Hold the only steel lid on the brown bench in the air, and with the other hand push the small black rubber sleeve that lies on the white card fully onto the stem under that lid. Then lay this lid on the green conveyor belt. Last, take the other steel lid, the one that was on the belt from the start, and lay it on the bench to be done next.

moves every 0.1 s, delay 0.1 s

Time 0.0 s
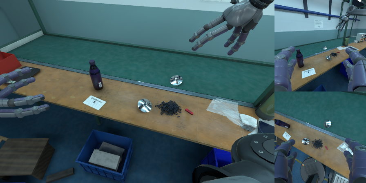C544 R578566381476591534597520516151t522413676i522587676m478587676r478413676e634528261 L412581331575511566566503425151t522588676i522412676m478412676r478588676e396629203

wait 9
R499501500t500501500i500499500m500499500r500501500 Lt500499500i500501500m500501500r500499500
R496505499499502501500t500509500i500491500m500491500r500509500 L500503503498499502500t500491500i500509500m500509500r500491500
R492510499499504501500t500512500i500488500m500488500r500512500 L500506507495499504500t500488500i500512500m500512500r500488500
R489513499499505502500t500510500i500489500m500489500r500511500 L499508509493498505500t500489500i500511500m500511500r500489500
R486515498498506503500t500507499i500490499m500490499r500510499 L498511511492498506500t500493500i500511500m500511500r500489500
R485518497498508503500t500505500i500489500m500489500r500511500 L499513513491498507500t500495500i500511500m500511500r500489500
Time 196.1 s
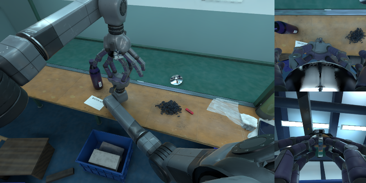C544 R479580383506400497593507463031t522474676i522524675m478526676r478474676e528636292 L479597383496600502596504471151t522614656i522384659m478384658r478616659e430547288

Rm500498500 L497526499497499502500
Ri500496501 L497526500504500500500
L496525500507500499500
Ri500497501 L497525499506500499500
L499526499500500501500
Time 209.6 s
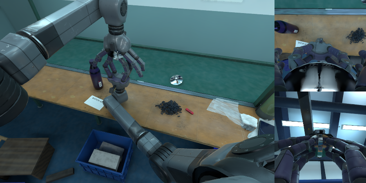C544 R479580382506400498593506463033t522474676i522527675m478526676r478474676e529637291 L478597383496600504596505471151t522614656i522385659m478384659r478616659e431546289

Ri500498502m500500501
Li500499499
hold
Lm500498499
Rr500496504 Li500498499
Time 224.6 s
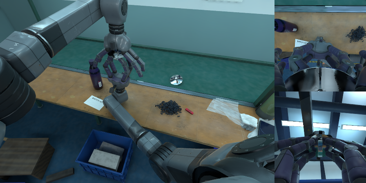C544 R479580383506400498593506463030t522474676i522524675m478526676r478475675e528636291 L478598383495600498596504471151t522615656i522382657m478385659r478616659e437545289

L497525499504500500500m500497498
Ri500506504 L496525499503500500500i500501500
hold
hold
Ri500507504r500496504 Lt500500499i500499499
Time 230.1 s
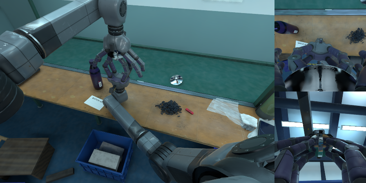C544 R479580382506400497593506463033t522474676i522527676m478525676r478474676e529636292 L478598383495600501596505471151t522615656i522384659m478384658r478615659e434545289

L497525500495499502500i500499500m500499499
L496525500503500500500
Rm500499500r500490505 L496525499508501498500t501499500
Ri500513504 L496526499509501497500
L497526499504500499500i500501500
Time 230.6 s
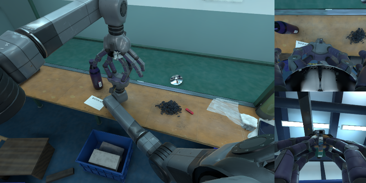C544 R478580382506400497593506463033t522474676i522527676m478525676r478474676e529636292 L478597384497600506596505471151t522614656i522383658m478384659r478617658e431544288

L498527499496500502500
Rm500501500r500490504 L498527500491500503500
L497527500490499504500r500502499
Ri500512505 L496526500495499502500
Rt500500499i500511504m500501501 L496525500503500499500t499501499r500501499
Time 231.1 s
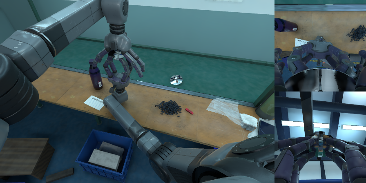C544 R479580383506400498593506463034t523474677i522527676m478525675r478474676e528636291 L478598383494600497596505471151t523614656i522384659m478384659r478619657e437545289

L496525500508501498500r500499500
Rt499501499 L496526499509501497500m500498499r500498501
Ri500510505m500501501 L497526499504500499500
L497527499496499502500
Ri500509505 L498527500491500503500i500499499
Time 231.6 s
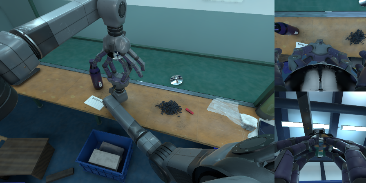C544 R478580382506400496593507463034t522474675i522527675m478525676r478474676e529636292 L478597384497600507596505471151t522615655i522384659m478382658r478616658e428544288

Rt500501501 L497527500489500504500t500500501m500501500
Rt500500501 L496526499495499502500
Rm500502501 L497525499503500500500t501499501m500501500
L496525499505500499500r500500499
Rt501499500i500509505
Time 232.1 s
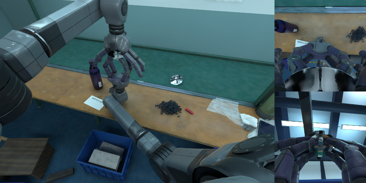C544 R479580382506400497593506463032t522475676i522527676m478525676r478474676e529636292 L478597383496600503596505471151t522615656i522385659m478385659r478615659e432544289

Rm500502501 Lr500501499
Rr500491505 Li500498498m500497498
Ri500509504m500502501 Lr500503498
L496526499i500497498r500503498
Lt499500500
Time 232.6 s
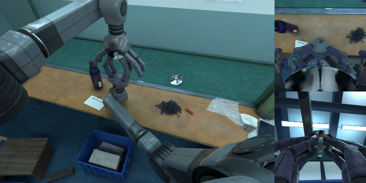C544 R479580382506400497593506463033t523474676i522527676m478526676r478474676e529636292 L478597383496600502596505471151t523614656i522385659m478384659r478615659e432544288

Ri500508504
Rm500501500 L497527500500500501500
Rr500491504 L497526500504501499500
L497526499507501498500
L496526498501500500500
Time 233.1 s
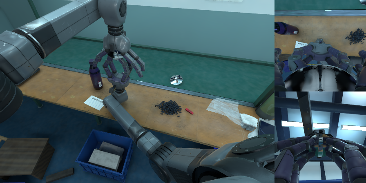C544 R478580382506400497593507463033t523474676i522527676m478526676r478474676e528636292 L478597384497600507595505471151t522614656i522383658m478384658r478616659e429544288

Rt499500500i500507504m500499500 L496527498494499503500
Rr500492504 L498527500491499504500
L498527500491500504500t501501499i500499499
Ri500508503m500499499 L497526500498500501500
L496526499505500499500
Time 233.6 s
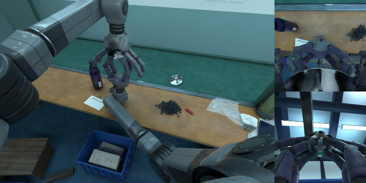C545 R479581383506400498593506463033t522474676i522526676m478526676r478473676e528636291 L478598383494600497596505471151t522615656i522383658m478384658r478616659e437544289

Rr500493504 L496526499509500498500i500499499
Ri500507504 L497526499508500498500
Rt501500500 L498526499500500500500
L498527499493500502500t499499501
L498527499490500503500
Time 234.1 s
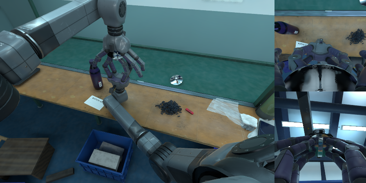C544 R479580382505400497593506463033t522474676i522527675m478525675r478474676e529636292 L478598383496600503596505471151t522615655i522384659m478384658r478616659e431544288

Ri500506504 L497526499491500504500
Rm500500501r500493504 L497526500498500502500
Ri500506504 L497525500505500499500
L496525499508500497500
Ri500505504 L496526499508500498500
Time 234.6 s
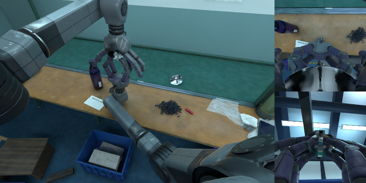C544 R478580382506400498593506463033t523474676i522527676m478525676r478474676e529636291 L478597383496600504596505471151t522614656i522384659m478384658r478616659e433544288

Rr500494503 L497527499501500500500
Rt499500500m500501500r500494503 L499527498493500502500t501500500
L499527499490500504500
L497526500490500504500
Ri500505504m500501501r500495504 L496525499498500502500
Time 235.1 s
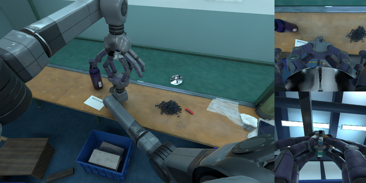C544 R479580383506400498593506463033t522474676i522526676m478525675r478473675e528636292 L478598383494600497596504471151t523615656i522384659m478384658r478616659e437545289

L497525499506500499500
L496525499508500498500
L496526499507500498500
Rt501500500 L498526499501500500500t499500500m500499499
L498527499493500503500
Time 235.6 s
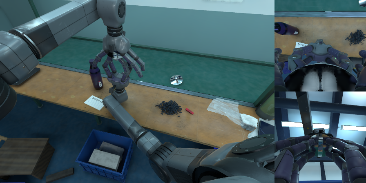C544 R478580382506400496593507463033t522474676i522526676m478526676r478473676e529636292 L478598383497600507596504471151t522615656i522384659m478384658r478616659e428544288

Ri500505504m500501500r500496503 L498527499490500504500
L498526500491500504500
Ri500504504r500496504 L497525500498500502500
L496525499505500499500r500502499
Rr500496504 L496525499508500498500
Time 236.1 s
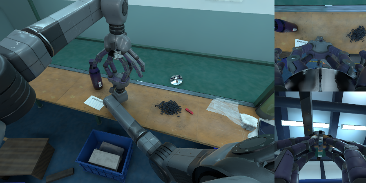C544 R479580382506400497593507463033t523474676i522526676m478526676r478473676e528636292 L478598383496600502596505471151t522615656i522384659m478384659r478617658e432544288

L496526499508500498500r500501499
Ri500504503m500499500r500497503 L498527499501500500500
Rt499500500 L498527499493500503500t501499501r500499500
L498527499490500504500
Rr500497503 L497526499491500504500
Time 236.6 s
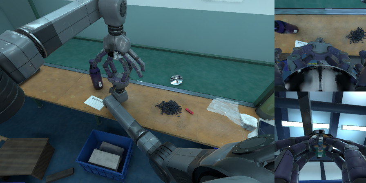C544 R479580383506400497593506463033t522474676i522526676m478526676r478473676e528636292 L478598383495600500596504471151t522614656i522384659m478384659r478615659e434544289

L496526499497500502500m500498499
Rr500498503 L497525500505500499500
L496525500508500498500
Ri500503503 L496526499507500498500r500503498
L498527499500500500500m500501500
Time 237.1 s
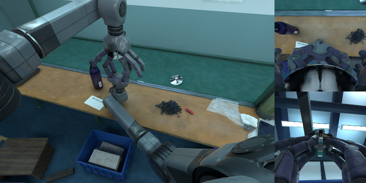C544 R478580382506400497593507463033t522474676i522526676m478526676r478473676e529636292 L478597384498600508596505471151t523614656i522384659m478382657r478615659e427544287

Rt501500500 L498527499493500503500t499500500m500502501
L498527499490500504500
Rr500499503 L497526499491499504500
L496526499498499502500
Ri500502503 L497525499505500499500
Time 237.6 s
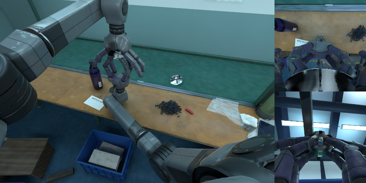C544 R479580383506400498593506463033t523474676i522526676m478526676r478473676e528636291 L478598383494600499596505471151t522615656i522384659m478384659r478617658e435544289

L496525499508501498500r500501499
L497526499507501498500
L498527499500500500500
Rt499500500r500499503 L498527499493499503500r500501499
L498527500490499504500t501500500
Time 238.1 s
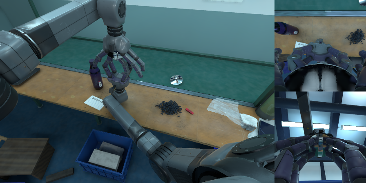C544 R479580382506400497593506463033t522474676i522527676m478526676r478474676e529636292 L478598383496600503596504471151t522615656i522384659m478384659r478616658e431544288

L497526499491500504500m500499499
Ri500501503r500500503 L496526499498500502500r500501499
L496525499505500499500
L496525499508500498500
L497526499507500498500m500498499
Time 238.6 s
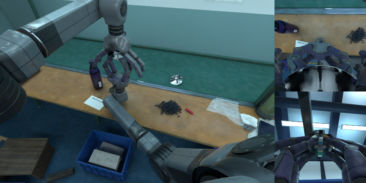C544 R478580382506400497593506463033t522474676i522527676m478526676r478474676e529636292 L478598383496600505596505471151t523615656i522384659m478385659r478616659e432544288

L498527499500500500500
L498527499493500503500t499500500
Ri500500503 L498527500490500504500
Rr500500503 L497527499490500504500
Ri500500502 L496526499497500502500i500498499r500502499
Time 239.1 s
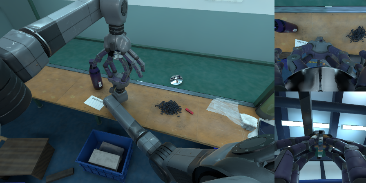C544 R479580383506400498593506463033t522474676i522526676m478526676r478474676e528636292 L478598383495600499596505471151t522615656i522384659m478382658r478616659e434544289

L497525499504500499500m500501501
Rr500501503 L496525499504500499500t500499500
Lm500502501
Li500501500r500499500
Ri500499502r500501502 Li500502501m500502501
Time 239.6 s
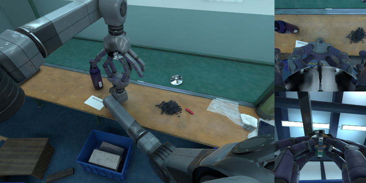C544 R479580382506400497593506463033t522474676i522527676m478526676r478474676e529636292 L478598383496600503596505471151t522614655i522382657m478383658r478618657e431544288

Lt501500501r500499500
hold
hold
Ri500498503
Lr500503499
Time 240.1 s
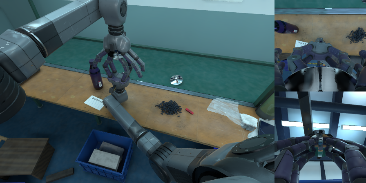C544 R479580382506400497593506463033t522474676i522527676m478526676r478474676e528636292 L478598383496600503596505471151t523615656i522384659m478385659r478614659e431544288

L497524499m500499499r500503498
L497520499
L498515499
Ri500498502 L499510499
Rr500502502 L499506499t499499501m500498499
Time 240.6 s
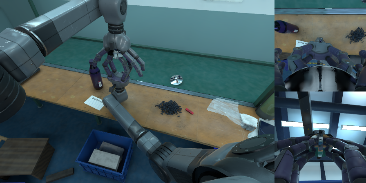C544 R479578382506400497593507463033t522474676i522526677m478526676r478474676e528636292 L478595383496600503596505471151t523615656i522384659m478385659r478616658e432543288

L499503499t499499500
Ri500498501 L499501499m500498499
L500500499
Ri500498500r500501500 L500501499
L500501500
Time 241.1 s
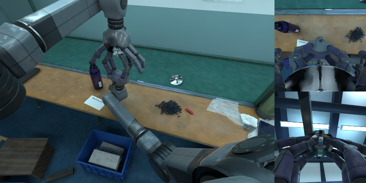C544 R479575382506400496593507463033t522474676i522526678m478526676r478475678e528636292 L478592383495600502596505471151t522614656i522384659m478383658r478616658e433541288

Ri500497499r500501499 L500502500m500501500
hold
Rr500501499 Lt500501500m500501500r500500499
Ri500498499
Ri500499499 L499502500m500498499r500501499
Lt501500500r500503498
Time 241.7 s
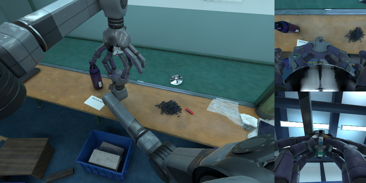C544 R479575382506400496593507463031t522474676i522524676m478526676r478475676e529636292 L478592383495600502595505471151t522615656i522384659m478386660r478613660e433541288

hold
Rt500502501i500497500m500497500r500504500 Lr500502499
Rt500510500i500489500m500489500r500512500 L500500499
Rt500512500i500489500m500488500r500513500 L500499499
Rt500503499i500499499m500498499r500502499 L500499500
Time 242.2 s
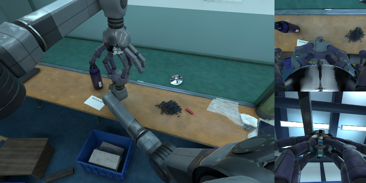C544 R479575382506400496593507463018t522481676i522518676m478519676r478481676e529636292 L478591383495600502595505471151t523615656i522384659m478383658r478616658e433541288

Rt501504499i500494498m500493498r500507498 L500498500
Rt501507498i500490497m500489496r500511496
Rt500510497i500487496m500487495r500513495
Rm500490496r500510496
Rt500506498
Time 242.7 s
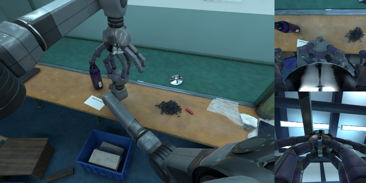C544 R479575382506400496593507463004t522487675i522511674m478512674r478489674e529636292 L478591383495600502596505471151t523615656i522384659m478383658r478617658e433541288

Rm500491497
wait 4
L500489499
L500478497
L498471488
L495470477
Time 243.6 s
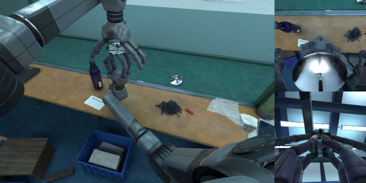C544 R479575382506400496593507463004t522488675i522511674m478512674r478489674e529636292 L478585381495600502596505471151t523615656i522384659m478383658r478617658e434539287

L490477466
L487486460
L486491455
L486492452
R498497506498500498500 L483494451500500500500e456495476
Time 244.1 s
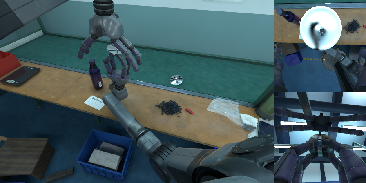C544 R479575382506400496593507463004t522488675i522511674m478512674r478489674e529636292 L472575358495600504596506471151t523615656i522384659m478383658r478617658e408534277

R495494516495499496500 L478497452501500500500e455493470
R491490527492498493500 L471503457503501500500e455497466
R488488536489498490500 L465509462506501501500
R488488543486498489500 L461513467509501502500
R488489545484497489500 L459516471510502502500
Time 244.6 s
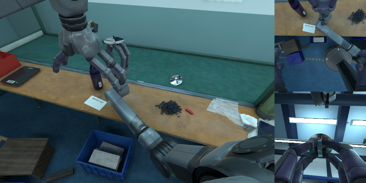C544 R473570399492401512593488466004t522488675i522511674m478512674r478489674e530635296 L455578337493598516595512471151t523615656i522384659m478383658r478617658e383534257

R490491546484497489500 L458518473511502501500
R492493546483498489500 L458518474511502501500
R494497546482499490500 L460517474511502502500
R496499545482499491500 L462516476510502502500
R499502545481499492500 L466514479509501502500
